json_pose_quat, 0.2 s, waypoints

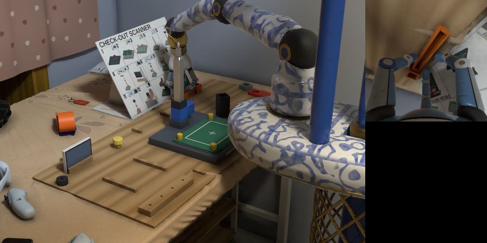R 628 -330 49, -1 -19 -98, 100 -1 0, 42, tips 0 -29 146, 25 15 147, -25 14 147. Base. Camera -429 1369 829, 48 -77 -42, -85 -53 -1
{"arm": {"position": [0.628, -0.330, 0.049], "rotation": [0.065, 0.708, 0.700, -0.068], "gripper": 0.042, "thumb": [0.000, -0.029, 0.146], "index": [0.025, 0.015, 0.147], "middle": [-0.025, 0.014, 0.147]}, "base": [0.000, 0.000, 0.000]}

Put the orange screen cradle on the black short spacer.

{"arm": {"position": [0.628, -0.330, 0.031], "rotation": [0.066, 0.708, 0.700, -0.068], "gripper": 0.034, "thumb": [0.000, -0.024, 0.147], "index": [0.020, 0.011, 0.147], "middle": [-0.019, 0.011, 0.147]}}
